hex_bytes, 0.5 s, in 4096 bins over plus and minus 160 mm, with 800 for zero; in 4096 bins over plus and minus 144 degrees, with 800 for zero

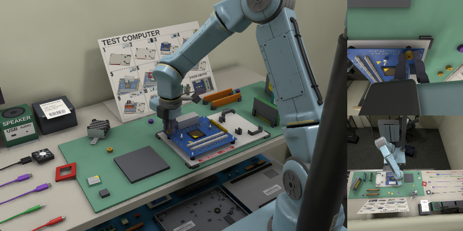R -20 573 899, -1 100 0, -69 0 72, 16. Base. Camera 625, -1 50 86, 100 2 0

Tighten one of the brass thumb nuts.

85C8398028007FCB4CE11800800800
